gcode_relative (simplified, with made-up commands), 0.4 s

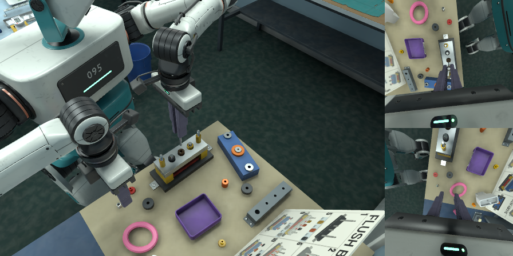R 366 -183 155, 0 0 -100, 97 -23 0, 34. L 381 36 175, 0 0 -100, -95 30 0, 10. Base. Camera 677 -333 745, -37 53 -77, 84 55 -2

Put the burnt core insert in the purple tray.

T1 G91 G1 X1.4 Y19.0 Z-0.1 A0.0 B0.0 C-0.5 S34.2
T2 G91 G1 X-3.3 Y64.6 Z31.5 A0.0 B0.0 C0.0 S0.6
